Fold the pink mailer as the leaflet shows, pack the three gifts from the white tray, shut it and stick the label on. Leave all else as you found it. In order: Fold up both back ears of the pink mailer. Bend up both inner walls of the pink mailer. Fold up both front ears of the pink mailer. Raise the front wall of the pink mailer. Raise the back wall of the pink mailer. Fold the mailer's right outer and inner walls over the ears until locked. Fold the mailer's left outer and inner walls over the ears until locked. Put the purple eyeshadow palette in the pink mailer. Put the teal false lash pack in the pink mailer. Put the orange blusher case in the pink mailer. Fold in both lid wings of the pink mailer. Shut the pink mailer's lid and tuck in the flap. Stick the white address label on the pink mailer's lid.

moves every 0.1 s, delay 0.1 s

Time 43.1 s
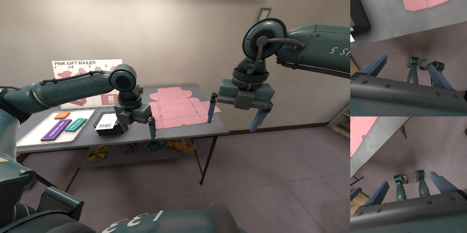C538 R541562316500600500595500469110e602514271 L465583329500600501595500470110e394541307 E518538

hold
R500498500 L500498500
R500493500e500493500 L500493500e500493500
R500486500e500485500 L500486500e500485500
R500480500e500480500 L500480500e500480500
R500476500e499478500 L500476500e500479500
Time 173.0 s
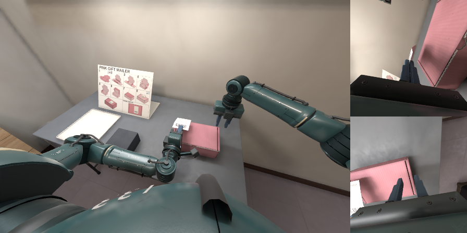C544 R555610345500600500597500475030e599557283 L513605340525514596496599487000e430593302 E514544

L537510492e538511497
L524510494
L515508496
L507505497
hold
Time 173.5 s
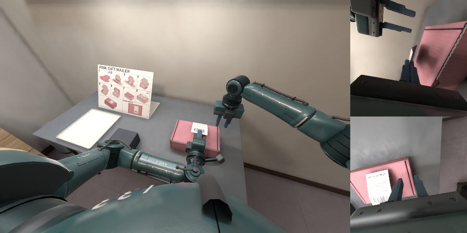C544 R555609345500600500597500475030e599557283 L529609337525514596496599487000e443597300 E514544

hold
L500500500
hold
hold
R491501503 L502506499
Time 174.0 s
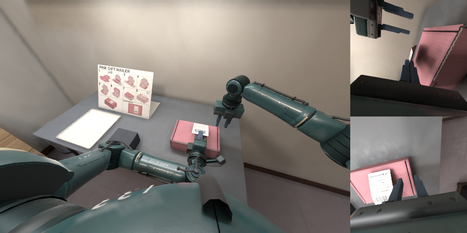C544 R555609345500600500597500475030e599557283 L529610337525514596496599487000e443597300 E514544

R480503507 L503512498
R471506510 L501513496
R466507512 L499511496
R466509512 L499510496
R471512510 L499510497
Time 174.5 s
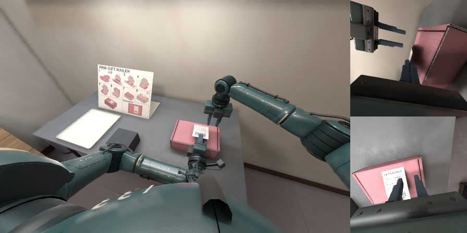C544 R542612349500600499597500475030e586559290 L530615335525514596496599487000e444599297 E514544

R480515506 L499508497
R489515504501501500500 L499505498
R496513502e496503500 L500503499
R499512501e499502499
R500514500
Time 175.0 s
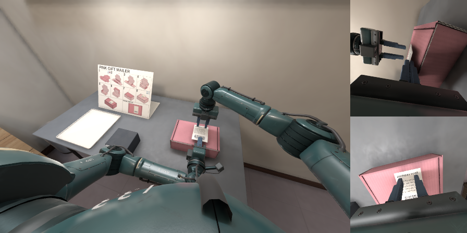C544 R534620352501600500597499474030e580561291 L530619334525514596496599487000e444600296 E514544

R499516500
R500510500
L500499500500500499510
R500505500 L500499500500500499509
L499499499
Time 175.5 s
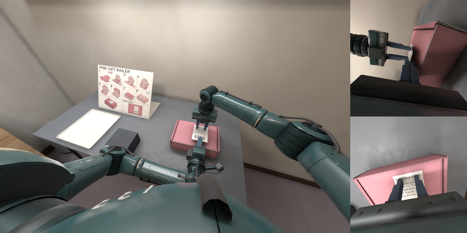C544 R534623352501600500597500474030e579563291 L530618335525513596497599487009e444600297 E514544

L498498495
L497498488
L495498483e499502497
R500504500 L492495482500500500516e496501498
R500498499 L481487488e483498502
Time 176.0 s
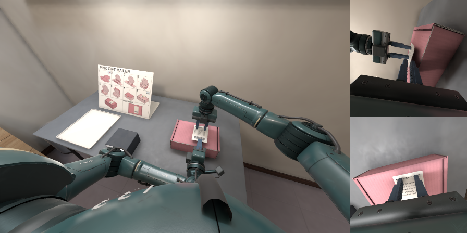C544 R534624352500600501597500474030e579563291 L528617329525514596497599487008e442601295 E514544

R499492496 L468481497500501500500e468492506
R496491488 L456481507500502500500e451483508
R495497481 L448485512500503500500e440475506
R497508486 L446495510500504500500e437472500
R499515495 L448503505500504500500e442472493
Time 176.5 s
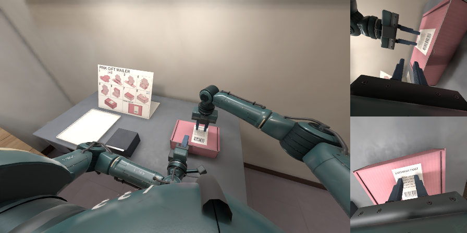C544 R532622346500600501597500474030e583564290 L506609329529514595496599486024e415591297 E514544

R499510499 L458505501500503500500
R499505499 L469505499501502500500
R499498498 L483504500
R498491495 L495502501500500500500
R496490487 L500500500
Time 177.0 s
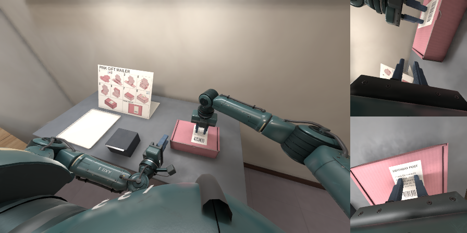C544 R532623345501600500597499474030e584564289 L489611330533514593495599487024e400583293 E514544

R495497480
R497508485
R498514494
R499511499
R500504500
